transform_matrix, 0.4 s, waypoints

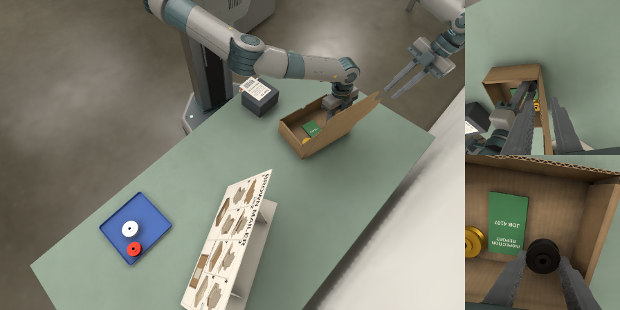R 701 152 45, 20 0 -98, 0 100 0, 50. L 767 277 234, -10 -47 -88, 99 0 -12, 24. Base. Camera 1050 -484 1000, -42 21 -88, 52 85 -5
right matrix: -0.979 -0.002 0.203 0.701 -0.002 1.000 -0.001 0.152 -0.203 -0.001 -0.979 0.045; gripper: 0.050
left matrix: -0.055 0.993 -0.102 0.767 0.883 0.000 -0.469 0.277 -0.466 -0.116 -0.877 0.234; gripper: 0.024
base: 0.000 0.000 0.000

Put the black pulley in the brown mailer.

right matrix: -0.981 0.002 0.195 0.701 0.002 1.000 0.002 0.152 -0.195 0.003 -0.981 0.029; gripper: 0.040
left matrix: -0.055 0.993 -0.102 0.767 0.883 0.001 -0.469 0.277 -0.465 -0.116 -0.877 0.234
